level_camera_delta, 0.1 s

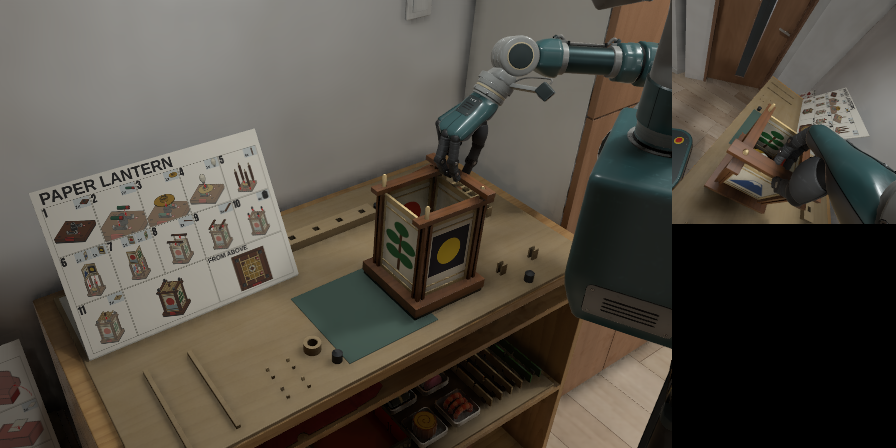R 227 636 1062, -2 100 -4, -86 -4 -50, 14, tips 15 30 125, 24 59 126, 6 60 125, -11 43 56, -22 42 51. Base. Camera 881, 0 58 82, 100 0 0

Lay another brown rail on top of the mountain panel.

R499505500500500500486t503524491i497488496m500490495r500500500l500500500
